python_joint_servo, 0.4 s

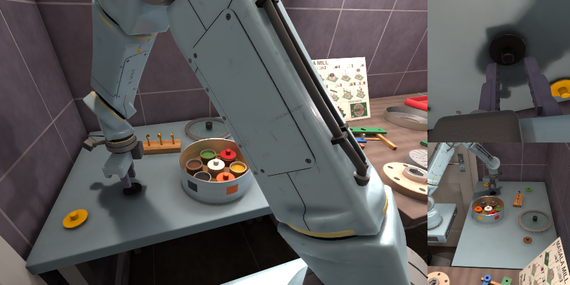R joints -38 32 -3 107 -10 48 125, 458 288 52, 0 0 -100, -97 23 0, 28. Torso joints 479. Camera 17 188 402, 81 -24 -53, -28 -96 0
arm.servo_j([-0.660, 0.565, -0.048, 1.860, -0.175, 0.835, 2.174])
arm.gripper.move(0.028)
torso.move(0.479)

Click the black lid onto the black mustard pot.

arm.servo_j([-0.661, 0.597, -0.048, 1.872, -0.156, 0.783, 2.186])
